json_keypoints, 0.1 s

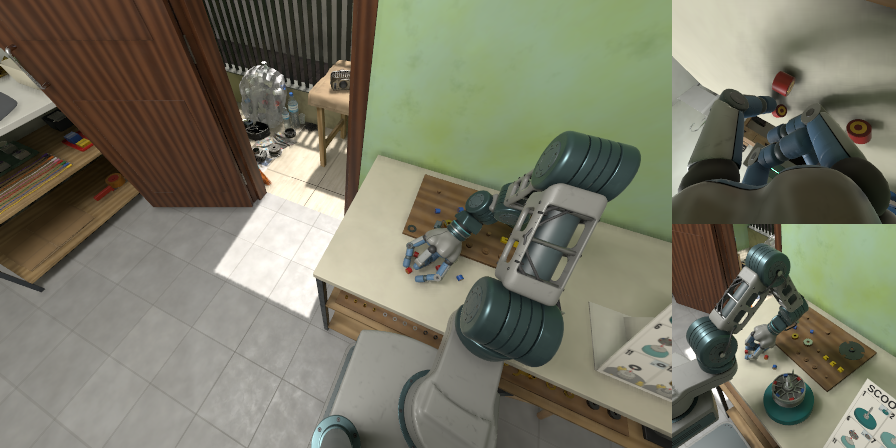R 394 110 818, -57 39 -72, -56 -83 0, 34, tips 0 -27 157, -15 0 130, 0 26 158, 23 0 97. Base. Camera 5 193 1542, 51 23 -83, 41 -91 0
{"arm": {"points": [462.9, 63.4, 905.0, 409.4, 132.4, 818.4, 379.1, 88.0, 818.4], "thumb": [0.0, -26.9, 157.0], "index": [-14.7, 0.0, 129.8], "middle": [0.0, 25.8, 157.7], "ring": [22.6, 0.0, 97.0]}, "base": [0.0, 0.0, 0.000]}

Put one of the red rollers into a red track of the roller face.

{"arm": {"points": [462.9, 63.4, 908.9, 409.6, 132.7, 822.3, 379.0, 87.8, 822.3], "thumb": [0.0, -26.8, 157.0], "index": [-16.9, 0.0, 126.7], "middle": [0.0, 25.2, 157.7], "ring": [23.4, 0.0, 98.9]}}
